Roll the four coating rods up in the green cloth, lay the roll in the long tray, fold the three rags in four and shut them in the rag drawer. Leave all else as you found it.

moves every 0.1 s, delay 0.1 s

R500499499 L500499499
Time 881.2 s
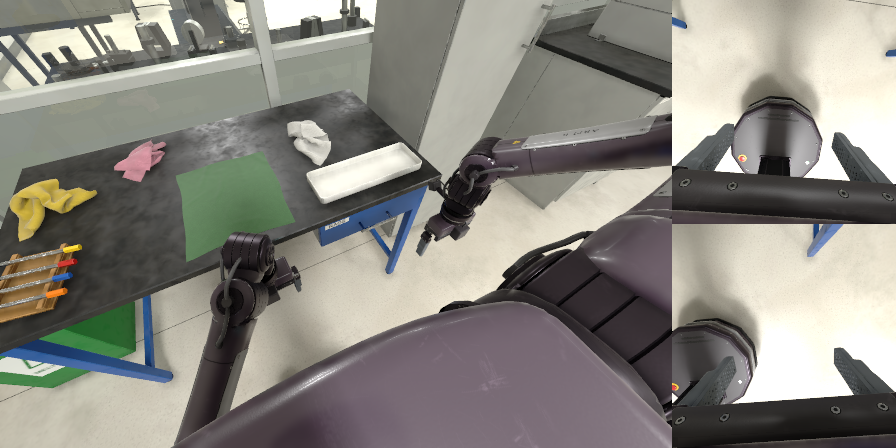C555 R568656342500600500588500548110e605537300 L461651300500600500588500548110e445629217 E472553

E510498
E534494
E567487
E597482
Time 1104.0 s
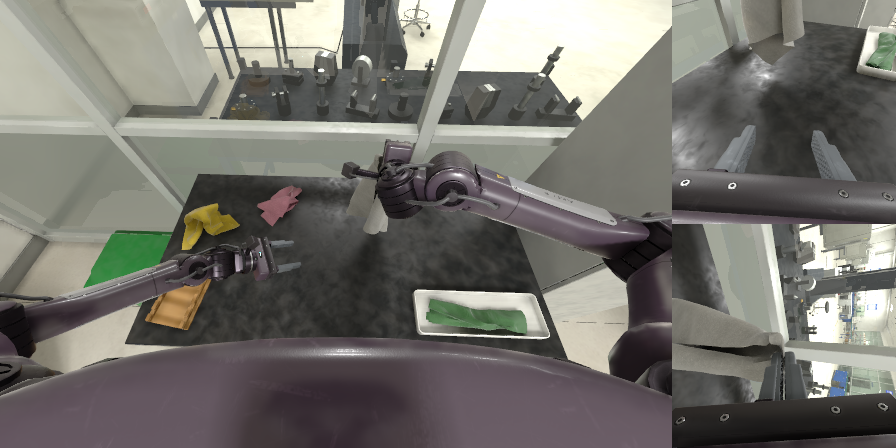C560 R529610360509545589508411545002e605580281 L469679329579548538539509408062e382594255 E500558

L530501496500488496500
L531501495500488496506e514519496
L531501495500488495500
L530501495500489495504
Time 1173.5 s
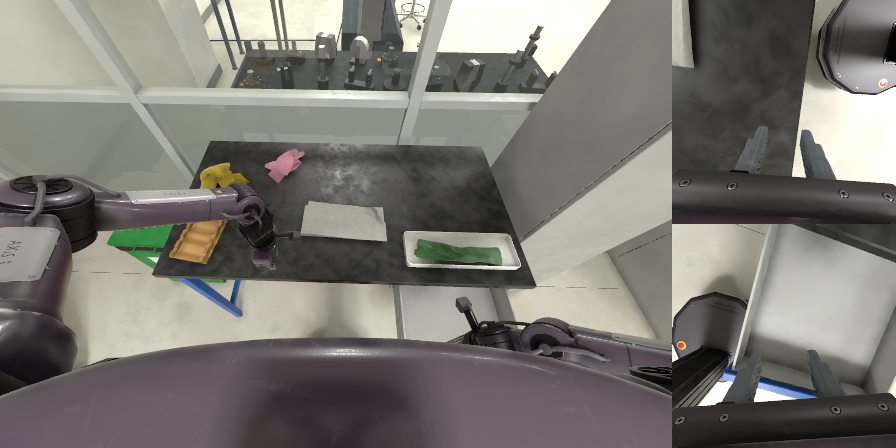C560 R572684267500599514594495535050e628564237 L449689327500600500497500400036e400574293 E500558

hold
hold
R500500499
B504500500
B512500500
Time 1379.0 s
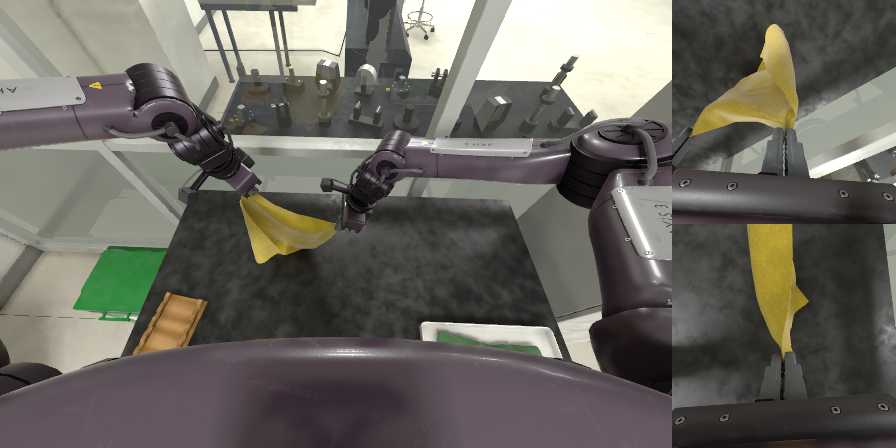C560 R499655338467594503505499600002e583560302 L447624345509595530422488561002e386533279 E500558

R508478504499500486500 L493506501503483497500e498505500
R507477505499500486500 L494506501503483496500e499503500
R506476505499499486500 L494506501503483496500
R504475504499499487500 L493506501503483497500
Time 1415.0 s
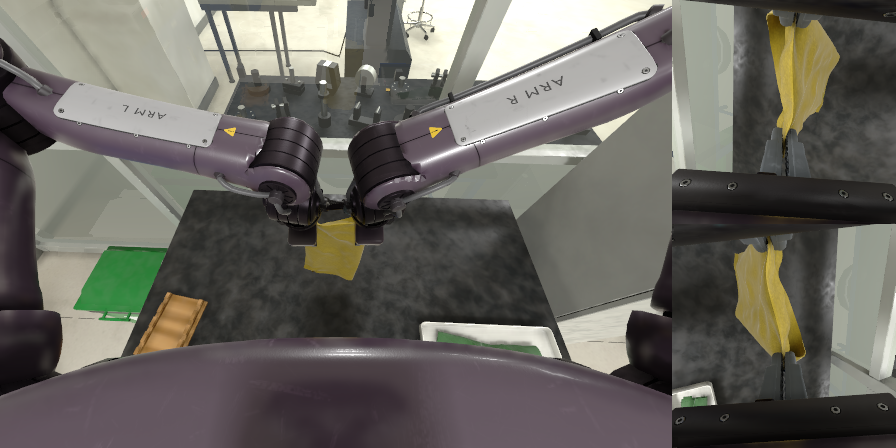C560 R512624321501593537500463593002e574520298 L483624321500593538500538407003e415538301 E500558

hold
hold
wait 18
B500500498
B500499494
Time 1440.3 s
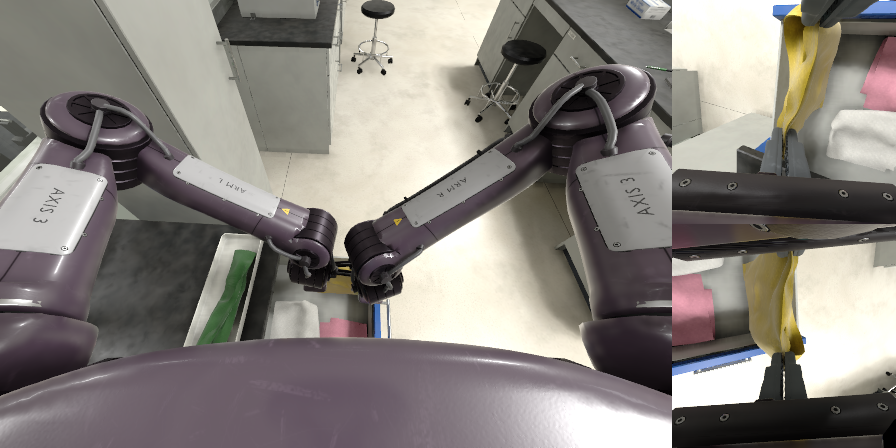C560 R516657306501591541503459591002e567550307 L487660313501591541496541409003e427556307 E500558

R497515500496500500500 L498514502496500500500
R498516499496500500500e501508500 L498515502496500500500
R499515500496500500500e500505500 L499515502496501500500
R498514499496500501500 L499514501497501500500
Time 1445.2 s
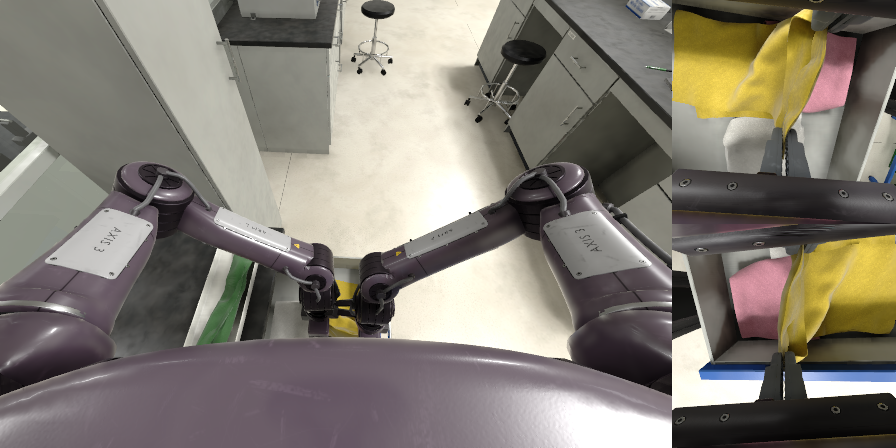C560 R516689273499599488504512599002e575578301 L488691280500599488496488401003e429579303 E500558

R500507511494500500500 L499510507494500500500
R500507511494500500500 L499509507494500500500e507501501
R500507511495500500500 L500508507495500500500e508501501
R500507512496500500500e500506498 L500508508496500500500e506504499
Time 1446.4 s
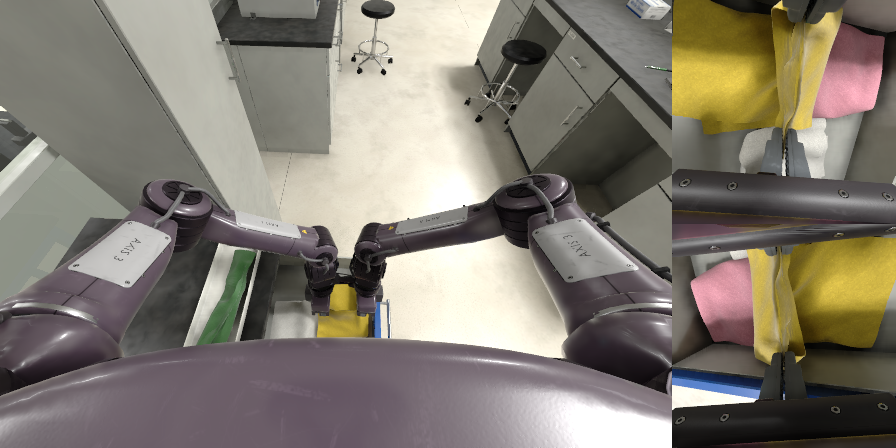C560 R517699290499596472504528596002e572582300 L488703292500596472496472404003e434586300 E500558

R501508512500500500500 L499507508
R501509513502500500500 L500508508502500500500
R500509513503500500500 L500508508503500500500
R500509512503500500500 L500508507503500500500
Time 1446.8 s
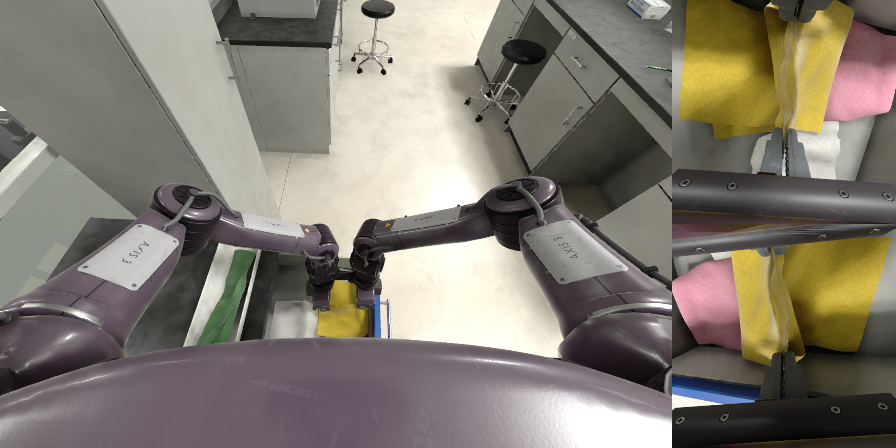C560 R517703297499596474504526596002e569584300 L488707296499596474496474404003e437588299 E500558

R500510512504500500500 L500507507503500500500
R501510512504500500500 L500507508504500500500
R501510512504500500500 L501508507504500500500
R500510512504500500500 L501508507504500500500
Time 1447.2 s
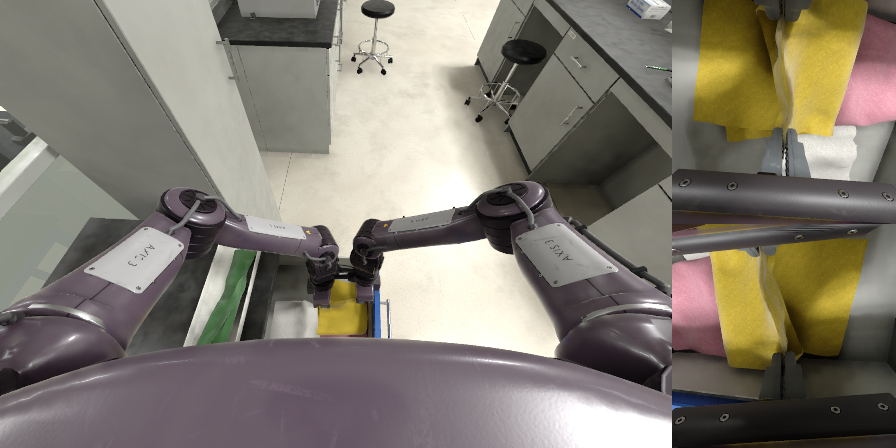C560 R518707302499598478504522598002e567586299 L488711299499598478496478402003e439589299 E500558

R500510512505500500500e497510495 L501508507505500500500e500508495
R500511512507500500500 L501508508507500500500e497509494
R501511512508500500500 L500508507507500500500
R501511511508500499500 L501507506507500499500
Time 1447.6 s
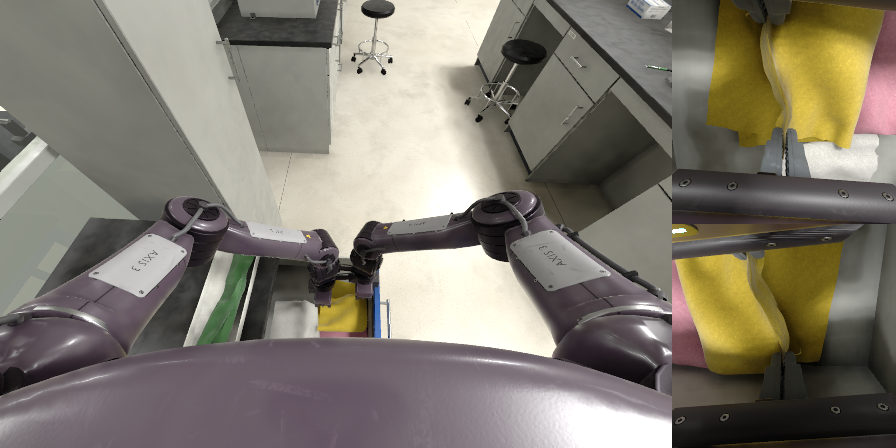C560 R518713308499599487504513599002e566589298 L488715303499599486496486401003e439592297 E500558

R500511509508500499500 L501507505508500499500
R499509506508500500500 L500506503508500500500
R500506503506500500500 L500504501506500500500
R501504501503500500500 L500502501504500500500
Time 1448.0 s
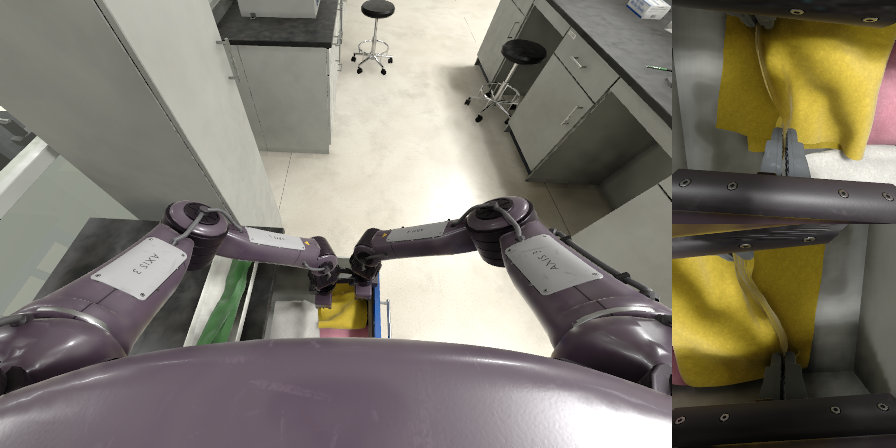C560 R518717311500600498504502600002e565591297 L489718305500600497496497400003e439594296 E500558

R500501501502500500500
R500500500
hold
hold
hold
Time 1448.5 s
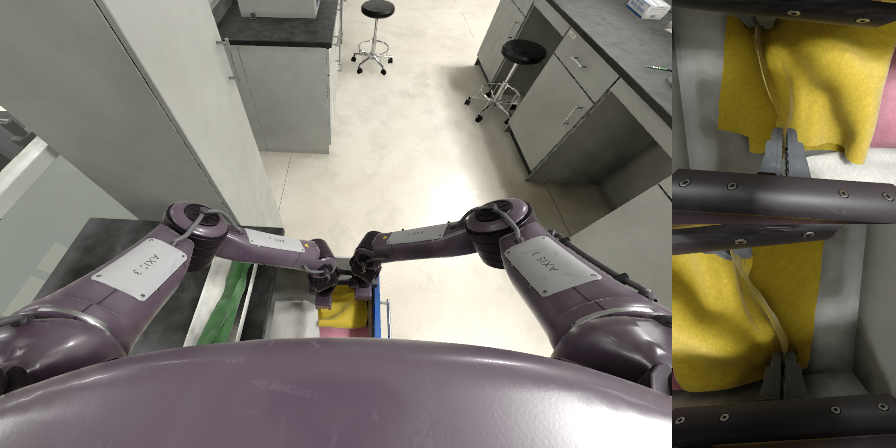C560 R518718312500600500504500600002e565592296 L489718306500600500496500400003e438594296 E500558

L500500499
R500500499
R500501500 L499500499
L499501499
R500500499
R500501498
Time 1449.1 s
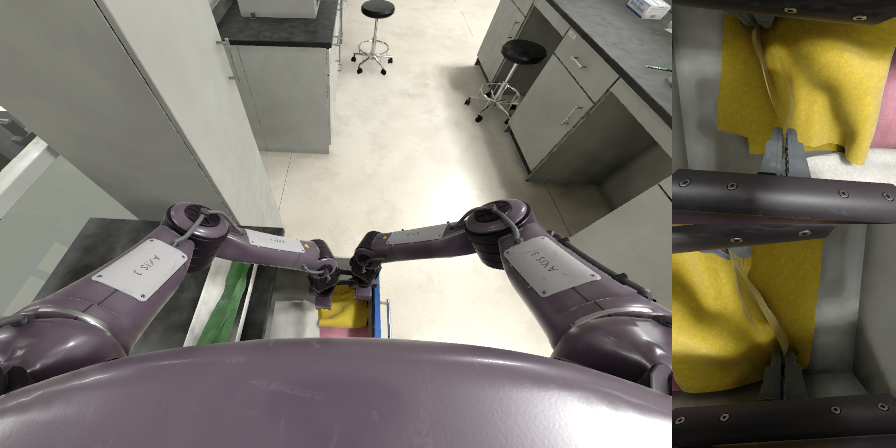C560 R518718312500600500504500600002e565592296 L489719305500600500496500400003e438594295 E500558

hold
R500501499 L500500500
hold
R500501500
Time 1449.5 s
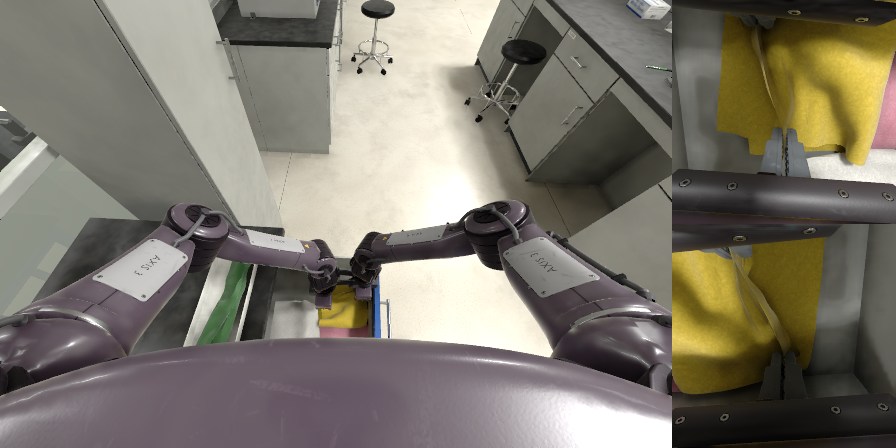C560 R518719312500600500504500600002e564593296 L489719306500600500496500400003e439595295 E500558

R500502501 L499500500
R500501502 L499501502
R500501503 L499500503
R499501503 L500500503
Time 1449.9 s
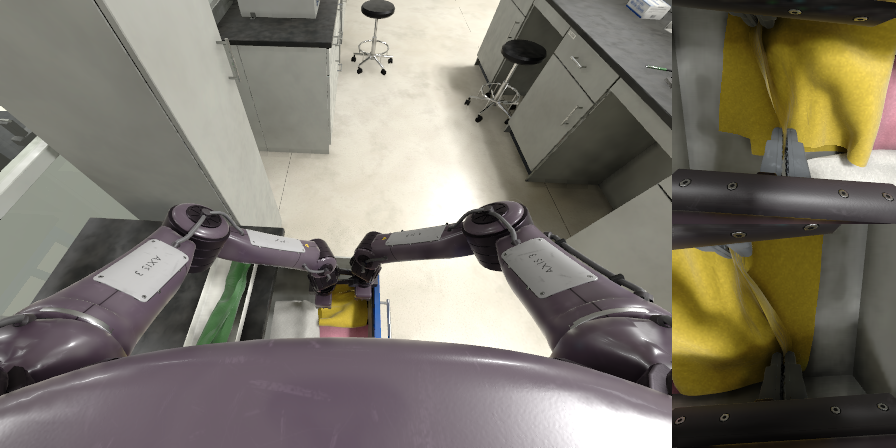C560 R518720313500600500504500600002e564593296 L489719307500600500496500400003e439595295 E500558

R499501503 L499500503
R500501503 L499500502
L499500502
hold
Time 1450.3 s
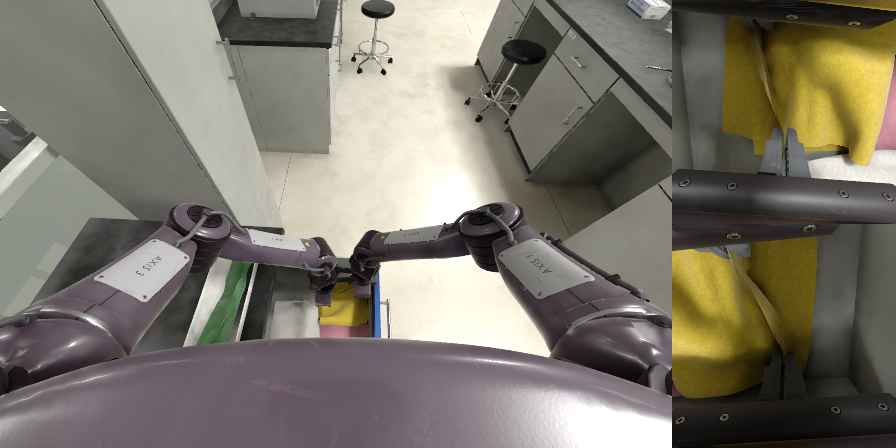C560 R518720314500600500504500600002e563594296 L489719308500600500496500400003e439595295 E500558

R501500500 L500499499
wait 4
R500502499 L500501499
R500503499
R500503500 L499501499
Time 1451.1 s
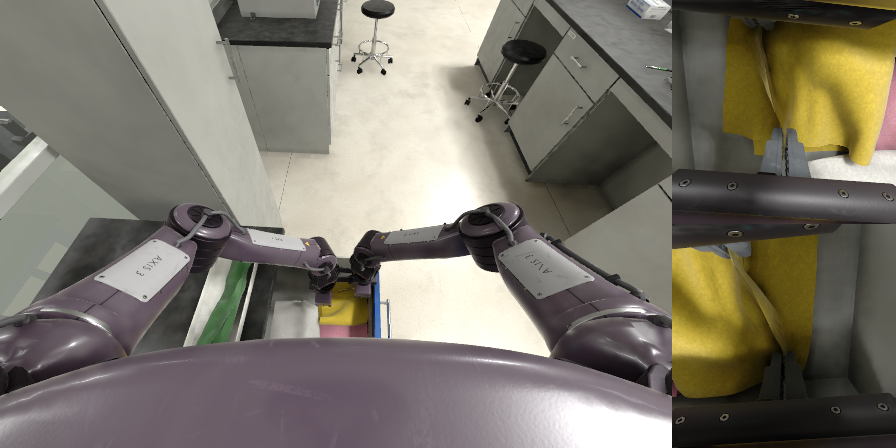C560 R518721314500600500504500600002e563594296 L489720308500600500496500400003e440595295 E500558

hold
R500502499 L500501500
L500501500
L500501499
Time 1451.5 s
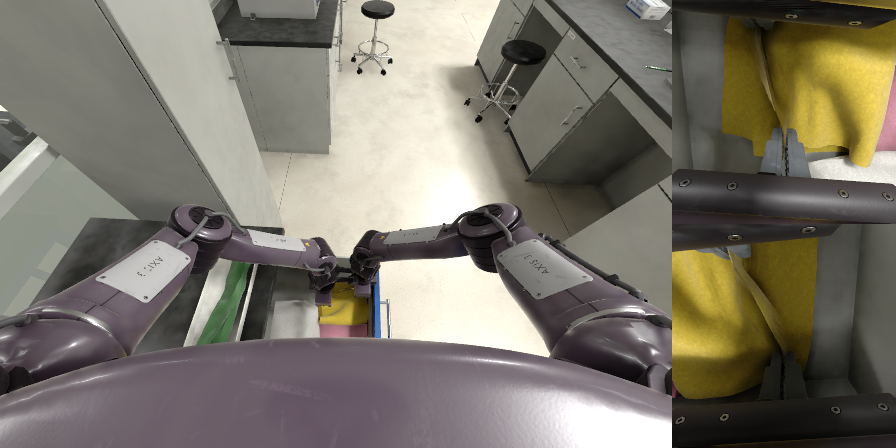C560 R518721315500600500504500600002e562594296 L489720308500600500496500400003e440595295 E500558

R500502500501500500500 L500501499
R500502502503500500500 L500501501
R501502504504500500500 L500500502
R501502505504500500500 L500501503
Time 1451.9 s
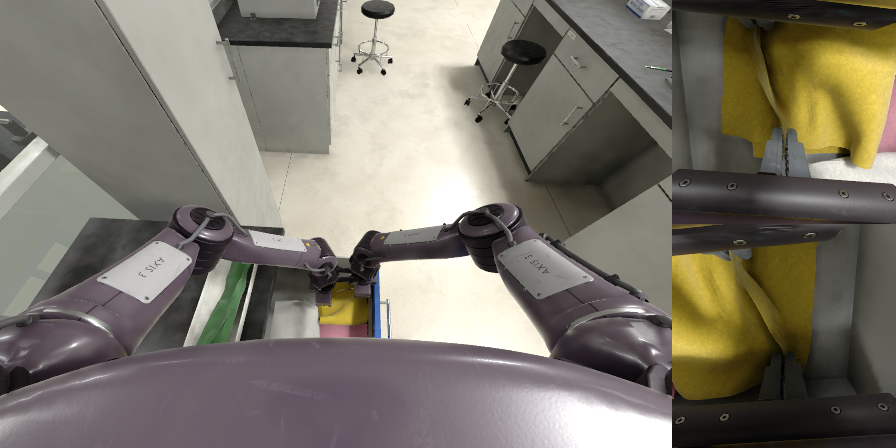C560 R517721315500600502504498600002e563594296 L489721309500600500496500400003e440596295 E500558

R501501505504500499500 L499501504
R500501505505500499500 L499501503
R500502506505500500500 L499501504
R500501505505500500500 L499501503
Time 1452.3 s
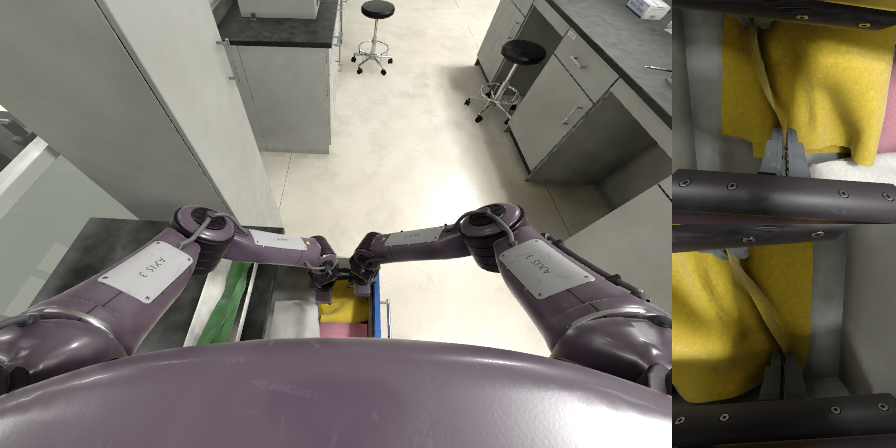C560 R517721317500600507504493600002e563594296 L489721310500600499496499400003e441595295 E500558

R500501505505500500500 L500501503
R500501506505500500500 L500501503
R501501504504500500500 L499501503
hold
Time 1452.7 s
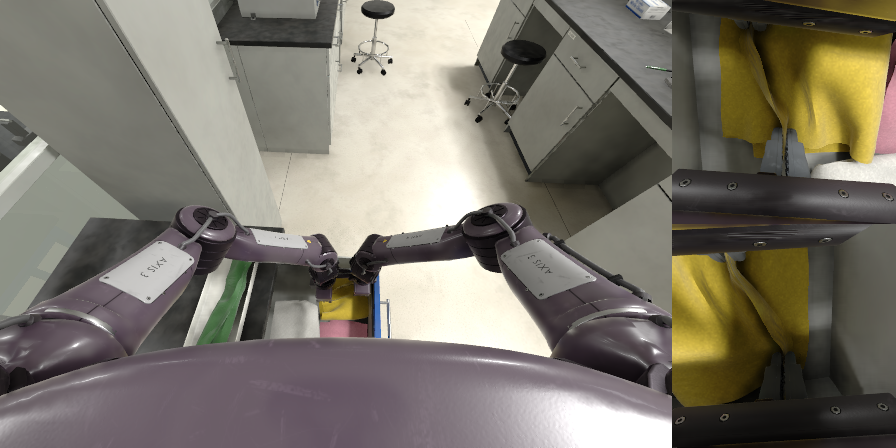C560 R517721320500599514504486599002e564594296 L489721312500600500496500400003e442595295 E500558

L499501500501500500500
hold
hold
R500501500500500499510 L499501500500500500510
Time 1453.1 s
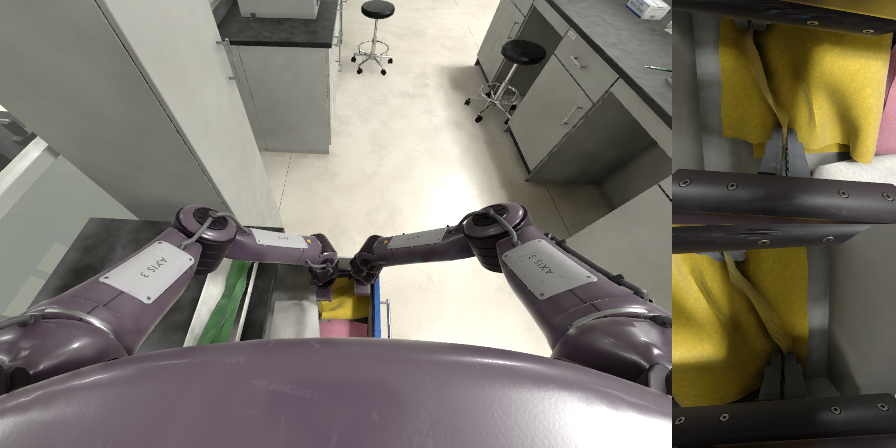C560 R517721320499599515504485599002e565594296 L489721312500600500496500400003e441595295 E500558

R500500500500500499518 L499500500500500500518
R500498500 L499499502
R500497500501500500532 L499499504500500500536
R500497499 L499499505
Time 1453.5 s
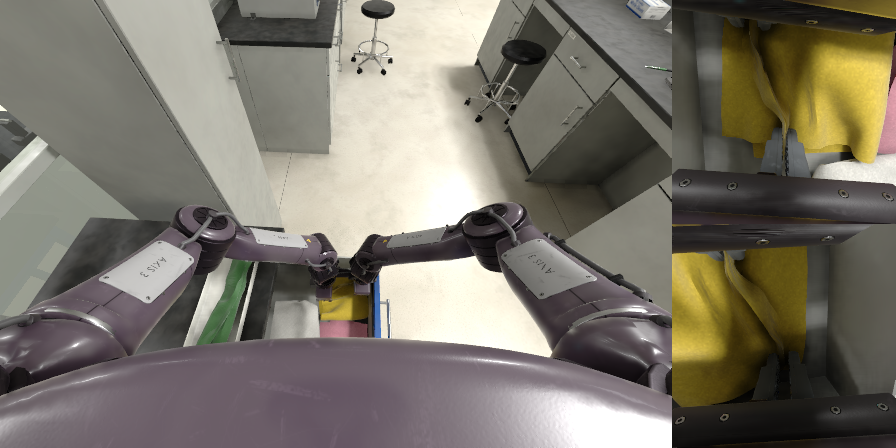C560 R518720320500599515504485599018e564593296 L489720312500600500496500400003e441595295 E500558

R500496499500500500512 L500499504500500500539
R499496499 L500499503
R499496499 L500500502
R500497499 L500500501
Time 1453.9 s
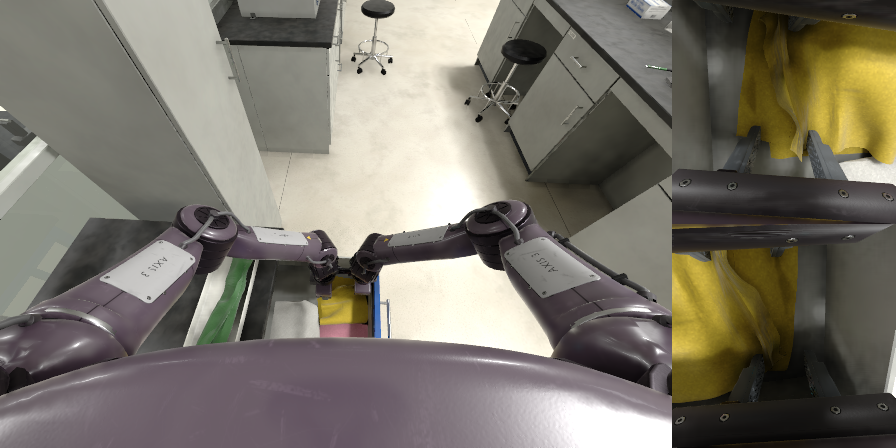C560 R517719320500599515503485599044e565593296 L489720314500600500496500400054e442595295 E500558

hold
hold
R500498500 L500499499501500500500
R499496499 L500499499502500500497
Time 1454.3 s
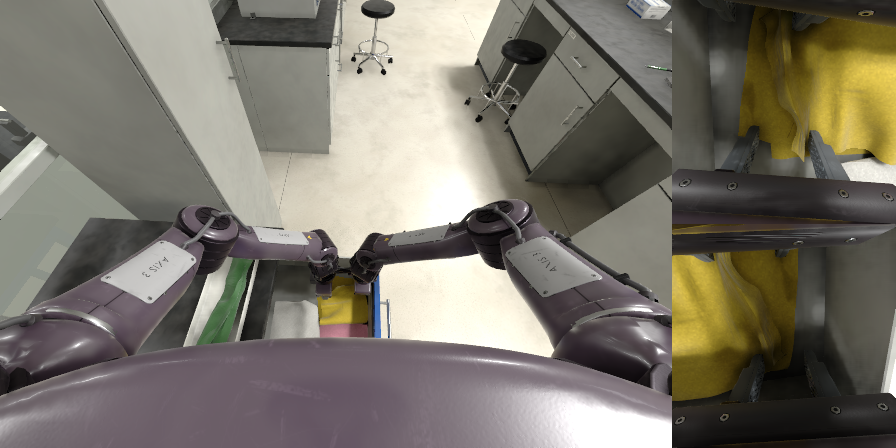C560 R518718320500599515503485599044e566592296 L489720315500600500496500400054e442595295 E500558

R499494499 L499498500503500500497
R499492499 L499497501504500500496
R499489499 L499498502505500499500
R499487498 L500498503504500499500
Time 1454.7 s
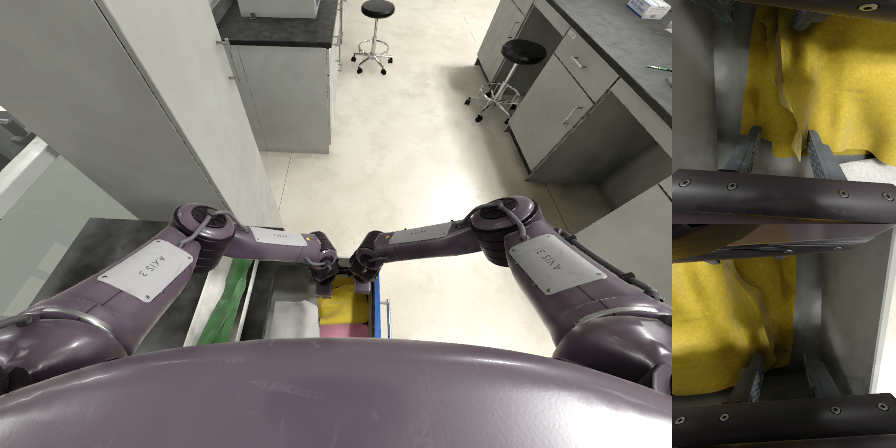C560 R517715320500599515503485599044e567591297 L489720315500600505496505400050e441595295 E500558

R499486497 L500498504503500500500
R498485497 L500498505503500500497
R498485497 L500498505503500500500
R498485497e501491504 L499498504503500500500
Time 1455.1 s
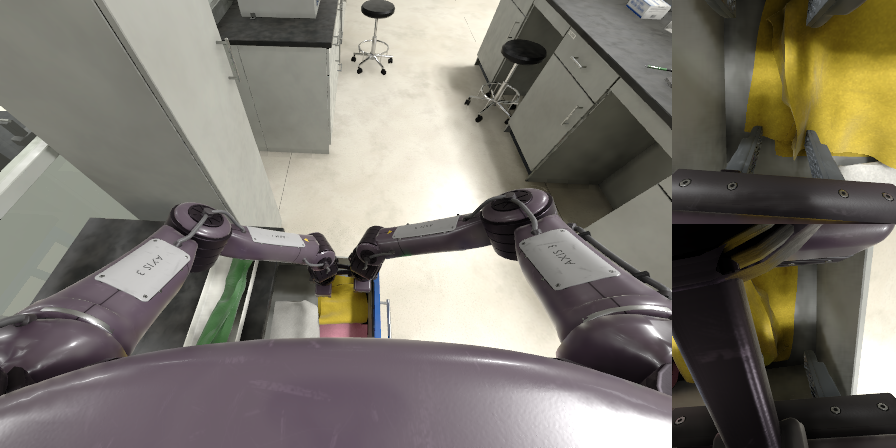C560 R517709319500599515503485599044e569588298 L489719318501600510496510401047e440594295 E500558

R498485497 L499499504503500500500
R498486496 L499499504503500500497
R498486497 L500499503503500500500
R499486497 L500499504503500500500
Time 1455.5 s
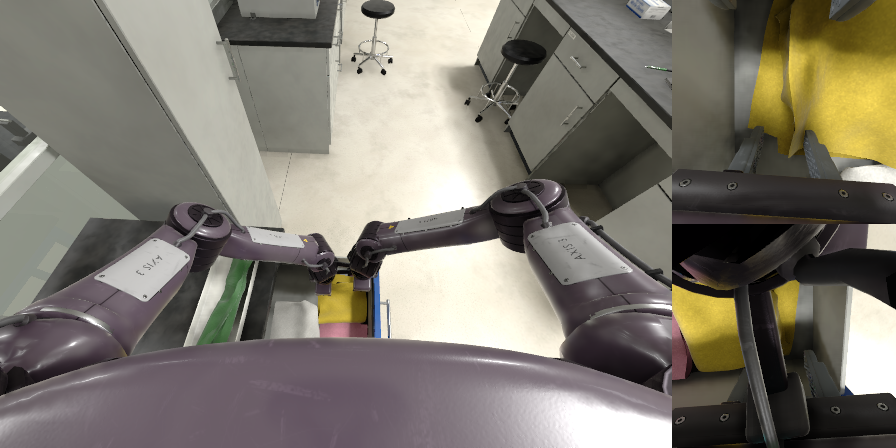C560 R516703318500599515503485599044e571584299 L489719320500599514496514401044e440594295 E500558

R499485497 L500499504
R498485497 L500499504501500500496
R498487497 L499499504
R499489497 L499499503501500500500
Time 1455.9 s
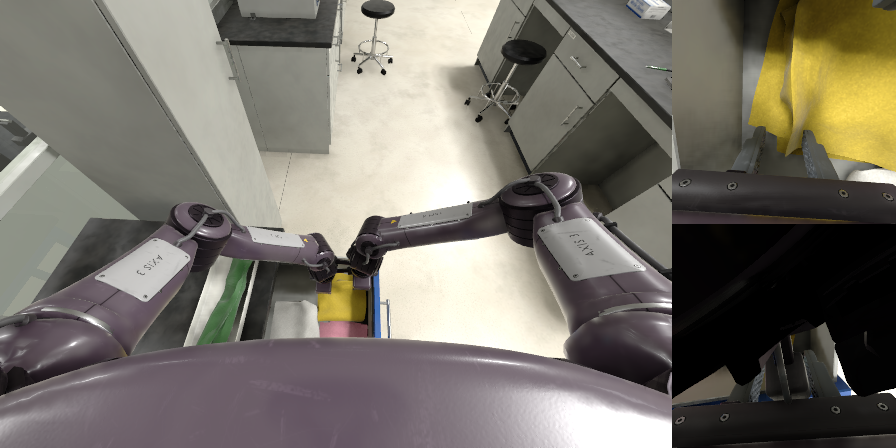C560 R515697317500599515503485599044e573581300 L489719322500599516496516401040e440594295 E500558

R499492498 L500499502
R499495498 L500499501501500500500
R500498499
hold
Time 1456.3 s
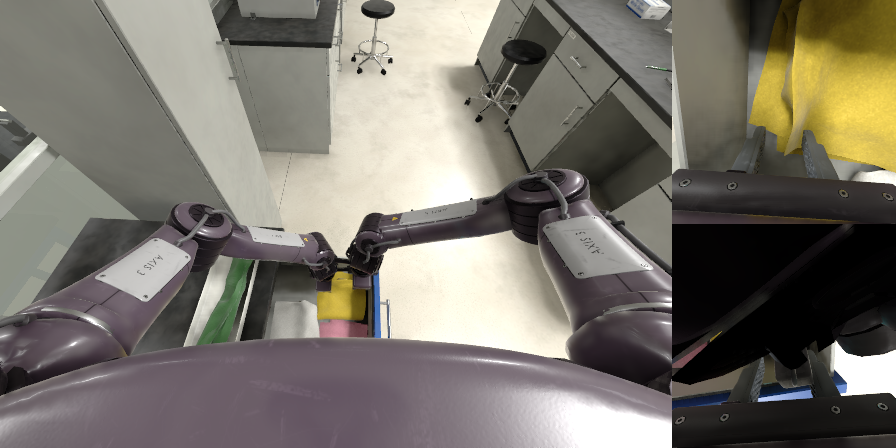C560 R515694317500599515503485599044e575580300 L489719323500598517496517402040e440594295 E500558

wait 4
L499499499
hold
hold
hold
R500498498 L500496499
R500497496 L499491498500500500503
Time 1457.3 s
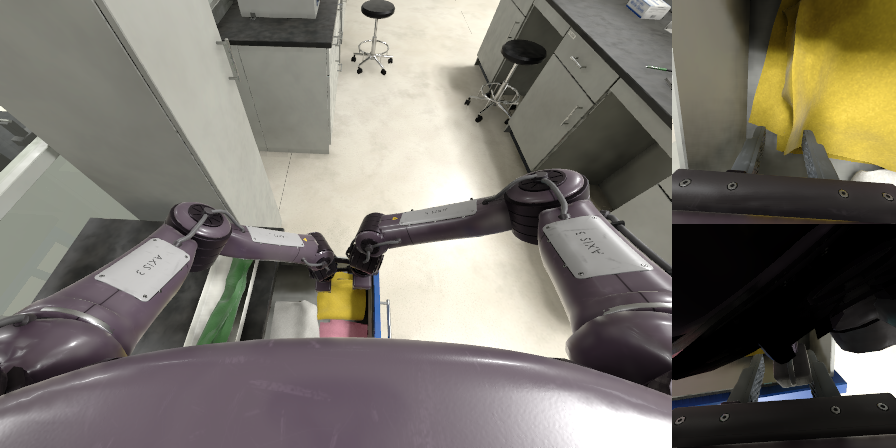C560 R515694317500599515503485599044e575580300 L488719323500598517496517402040e440594296 E500558

R500496494 L499484497
R499495492 L498477494500500500504
R499492491499500499500e498497502 L497471493499500500500
R499491489498501499503e498495503 L495469490497500500500
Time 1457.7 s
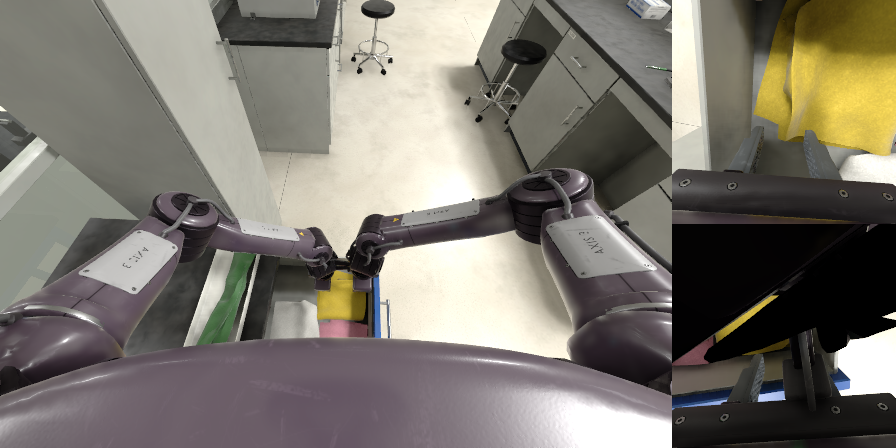C560 R515692314500599515503485599044e575579300 L488711321500599517496517402044e435590298 E500558

R498490488498501500500 L494469489497500500500
R498490488498500500500 L493470487497500500503
R498490487498500500500 L493472485497500500500
R498490486498500500505 L493474483497500500500
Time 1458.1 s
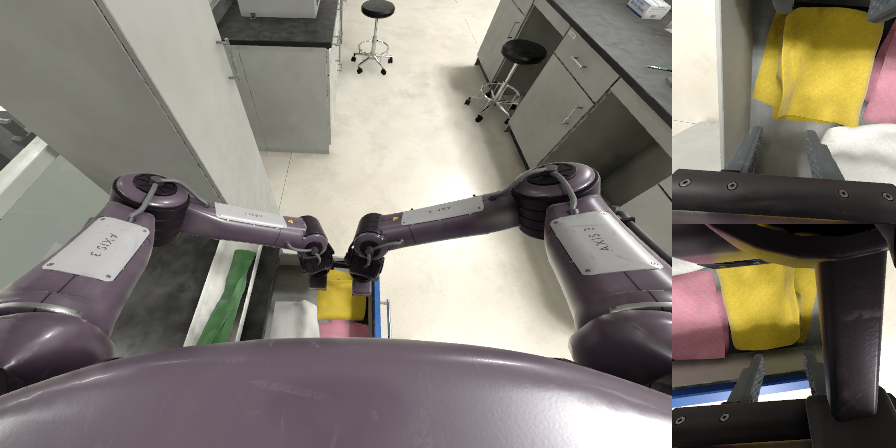C560 R514688309501599512504488599045e576577301 L485697316501599513496513401047e427582300 E500558

R498491486498500500500 L493475480497500500500
R499491487498500500500 L493477477
R498492487498500500500 L494480477498500500500e490490500
R498493488 L495484479498500500503e493492500
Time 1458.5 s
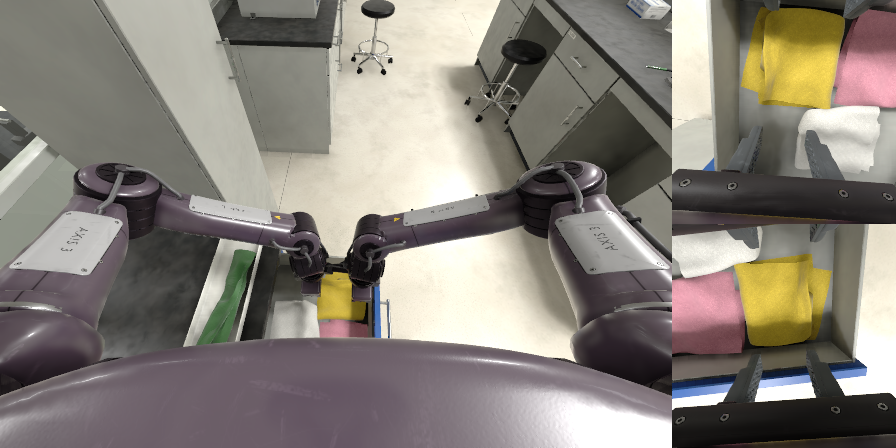C560 R514684304500600509504491600049e577576301 L482686307501600510496510401047e419577300 E500558

R499496491499500500500 L496489485498500501500e496496500
R500497494 L498494490e498498500
L499497494e499499500
Le499500500
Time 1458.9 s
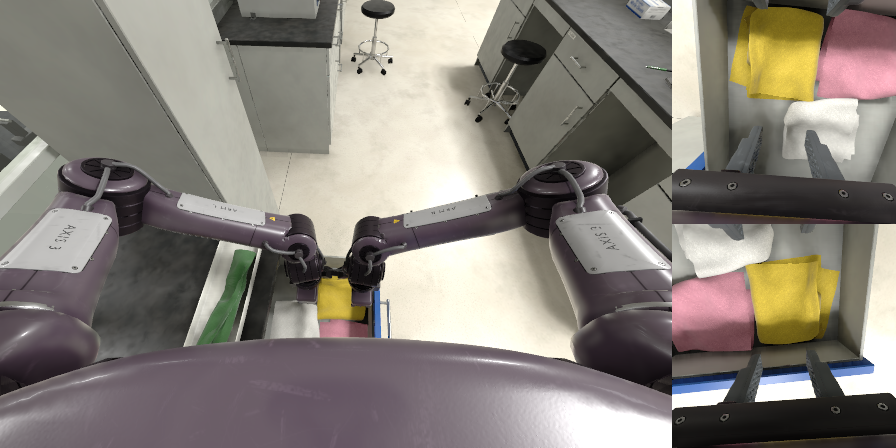C560 R513682300501600507504493600049e577576301 L481682302500600507496507400048e417575300 E500558

hold
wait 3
R500501496 L501501496
R500503491499500500497 L502503492499500500497
R501507485 L503507486498501500500
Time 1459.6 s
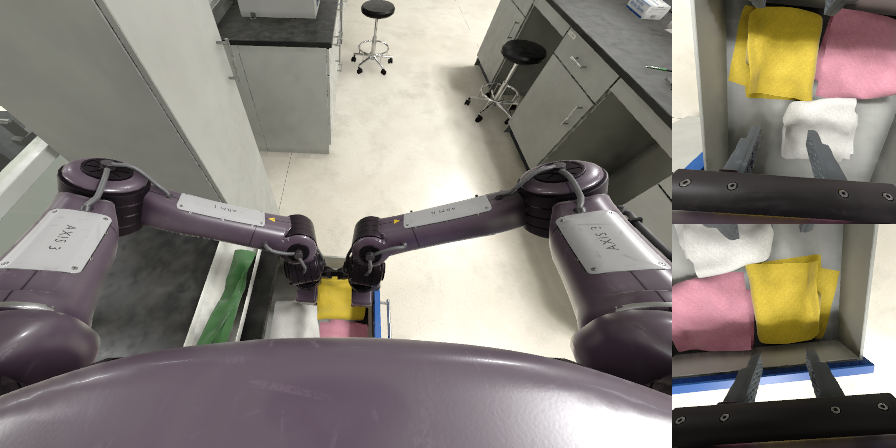C560 R513682300501600507504493600049e577576301 L481682301500600507496507400050e417575300 E500558

R502511480498500500500 L504511481
R502515476497500500500 L505515477498501500500
R502518474497500500489e498512496 L505518475497501500500
R502520475497500500500e496512496 L505520478497501500497
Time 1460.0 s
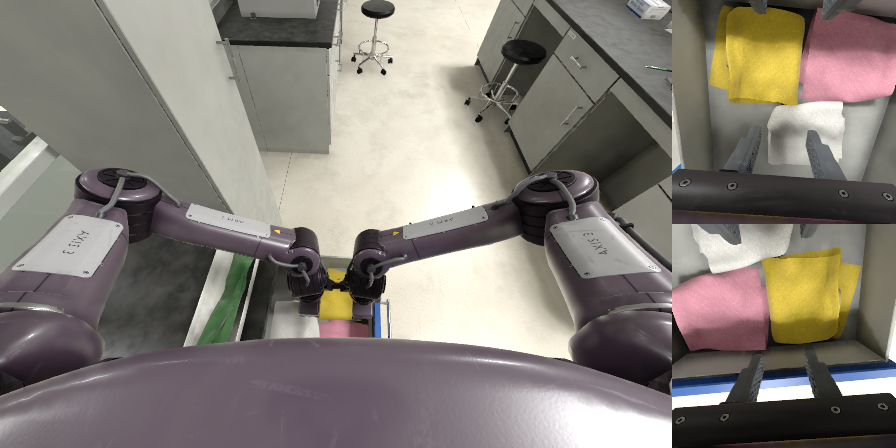C560 R514687292501600504504496600046e577580299 L483687293500600504495504400047e419579300 E500558

R502521478498500500500e497513495 L505521480498501500496
R502522481499500500500e497514494 L504522483499501500500
R502523483499500500496e497514494 L505523486499501500500
R502525485e496514494 L505524488499501500500
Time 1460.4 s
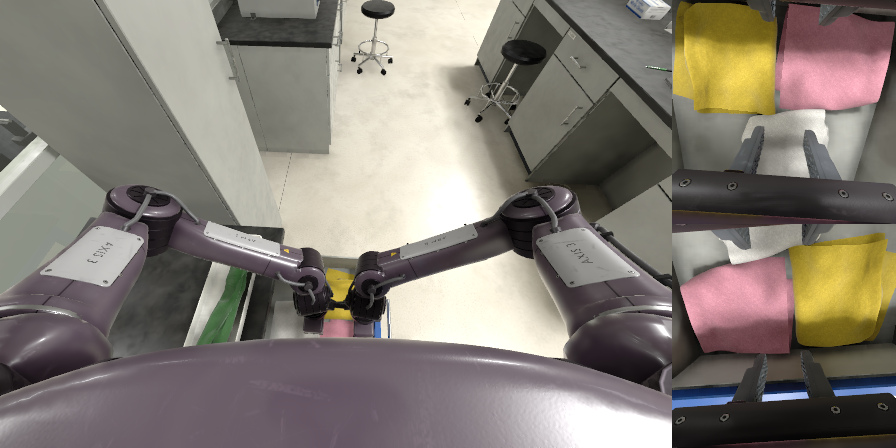C560 R515697282501600501504499600037e575586297 L485697285500600501493501400043e423587298 E500558

R502526486e495515493 L504526489
R502525489 L503525491500501500500
R501522491e499515490 L503522493e510510496
R501516494e503513490 L501516496
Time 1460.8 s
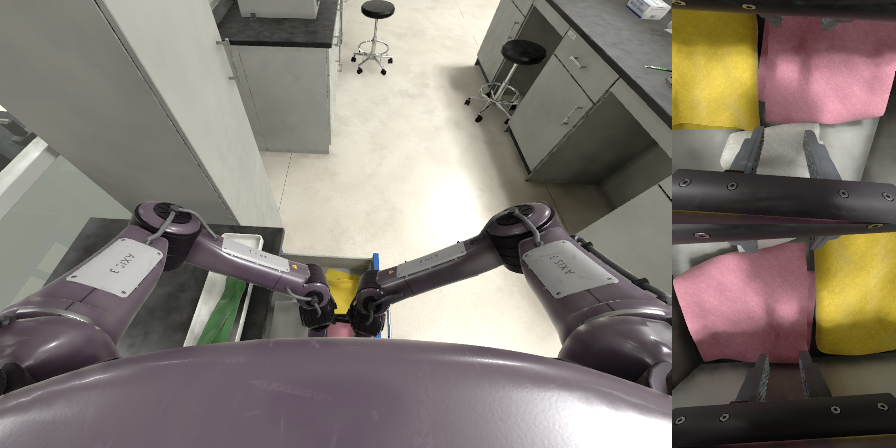C560 R516709277501600500504500600033e573593294 L487708280500600500492500400043e428594295 E500558

R501509497e504508493 L501509498
R500504498 L500504499
hold
hold
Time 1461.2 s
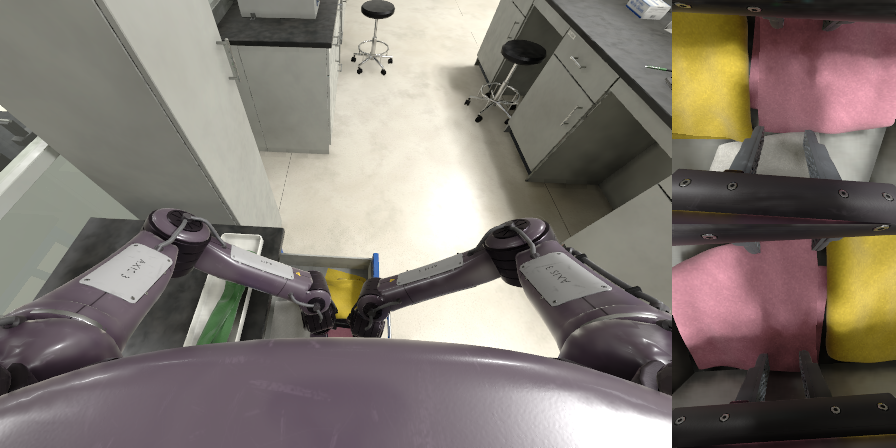C560 R516714275501600500504500600033e573597291 L487714280500600500492500400043e430596294 E500558

hold
R500500500 L500501499
R500502500 L500503499
R500505500 L500505500
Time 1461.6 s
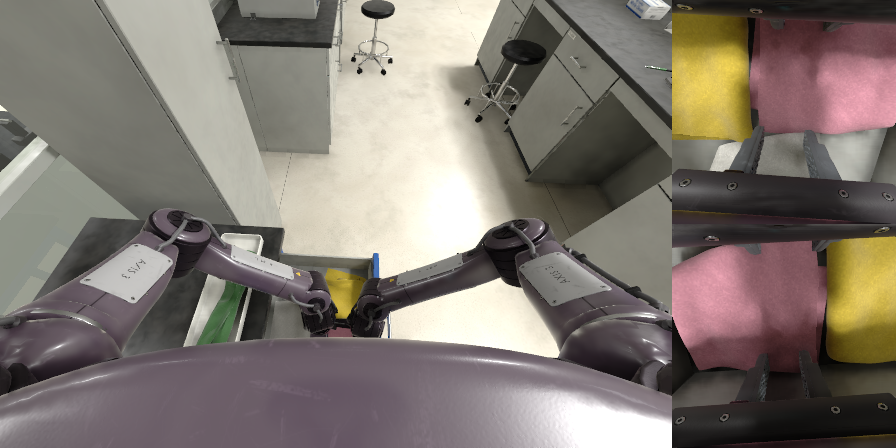C560 R516714275501600500504500600033e574597291 L487714280500600500492500400043e431596294 E500558

R500507500500500501500 L501508501
R500508500 L501509500
R500508500 L500509499e499507494
R499506500 L500507499e496508493
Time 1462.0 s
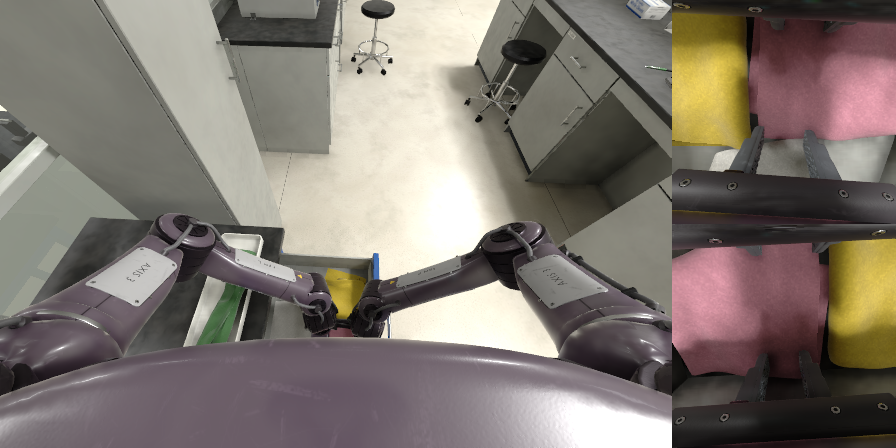C560 R516717276500600500504500600033e573599290 L488718280500600500491500400043e432598293 E500558

R499503499 L499504500501500500500e496506495
L500501500
R501500500500500500497
R501500500500500500509
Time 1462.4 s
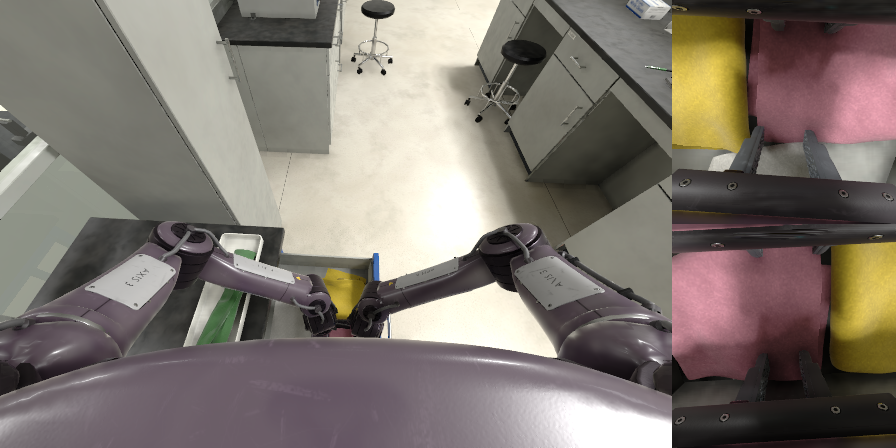C560 R516719276500600500504500600033e572599289 L488719280500600500491500400043e431600291 E500558

hold
hold
R499499499
hold
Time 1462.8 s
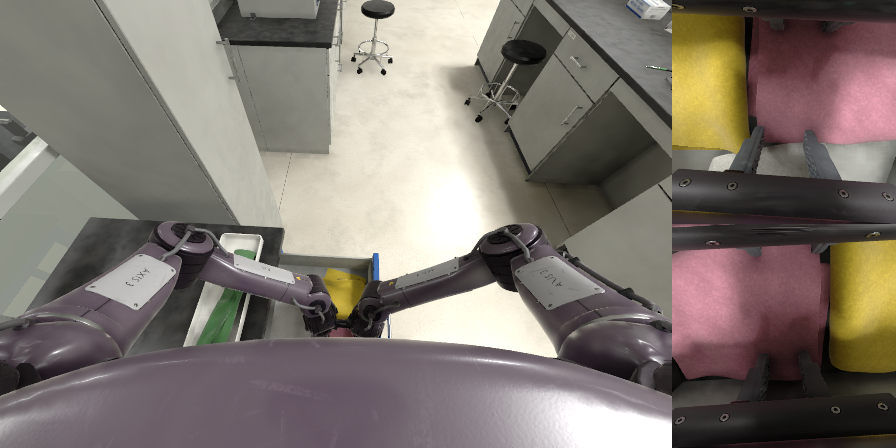C560 R516719276500600500504500600032e572599289 L488719280500600500491500400043e431600291 E500558

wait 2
R500500499 L500500499
R500502499 L500501499
R500503499
R500503499 L499501499
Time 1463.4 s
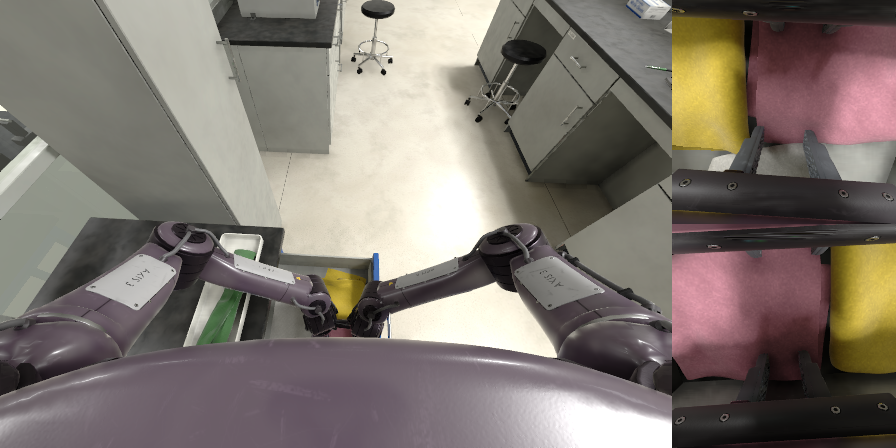C560 R516719276500600500504500600032e572600289 L488720280500600500491500400043e431600290 E500558

R500502499
R500502499 L500501500
R500503500 L500501500
R500503500 L500501499
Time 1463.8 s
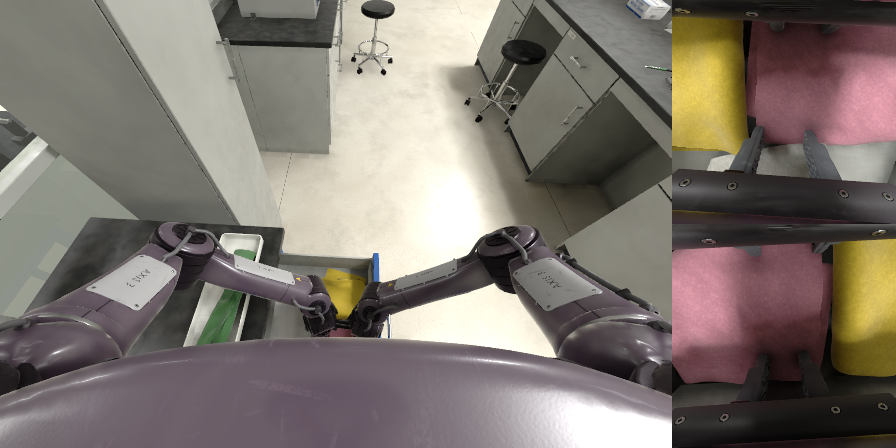C560 R516720276500600500504500600032e572600289 L488720280500600500491500400043e431601290 E500558

R500503499 L500501499500500500497
L500501499500500500496
R501503499500500500492 L500501499500500500492
R501502498
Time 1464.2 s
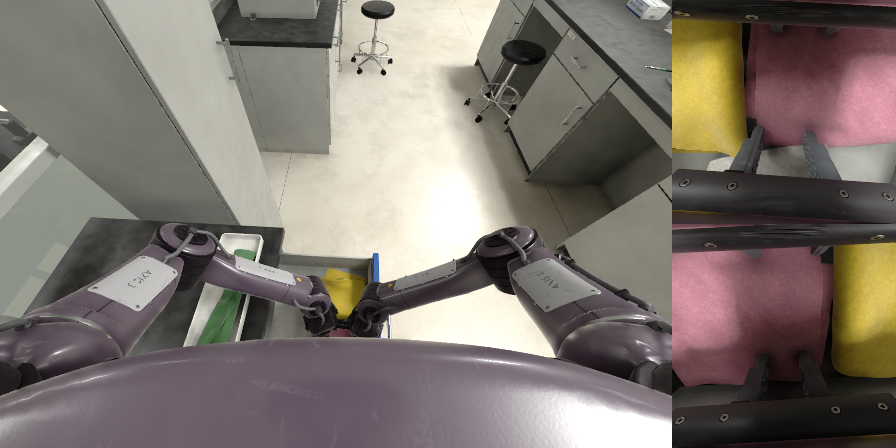C560 R516721276500600500504500600032e571601289 L488721280500600500491500400043e432601290 E500558

R501502498500500500490 L499500499500500500493
L499501498
R501502497499500499490 L500501498500500500493
R501503496499500499490 L500501498
